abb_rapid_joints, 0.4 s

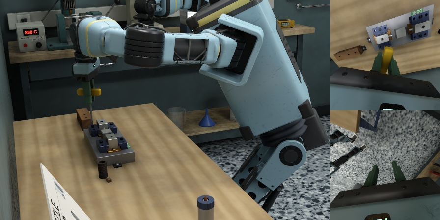R joints 136 55 -101 117 -77 90 -5, 442 -257 165, 0 -1 -100, 91 -42 0, 39. L joints 136 60 -105 107 -80 89 -134, 481 330 152, 0 -1 -100, -3 100 -1, 18. Torso joints 416. Base. Camera -73 1671 587, 21 -92 -32, -98 -21 -4
T_ROB_R: MoveAbsJ [136.2,55.1,-101.5,116.7,-77.4,90.0,-4.7], vmax, fine, tool0;
T_ROB_R: g_MoveTo 38.7;
T_ROB_L: MoveAbsJ [136.0,60.5,-105.2,106.7,-79.8,89.3,-133.7], vmax, fine, tool0;
T_ROB_L: g_MoveTo 17.7;
Set_torso [415.9];
Set_base [0.0,0.0,0.0];

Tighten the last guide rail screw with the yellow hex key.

T_ROB_L: MoveAbsJ [137.0,60.0,-105.4,106.1,-79.0,90.1,-108.0], vmax, fine, tool0;
T_ROB_L: g_MoveTo 13.3;
Set_base [0.0,0.1,0.0];
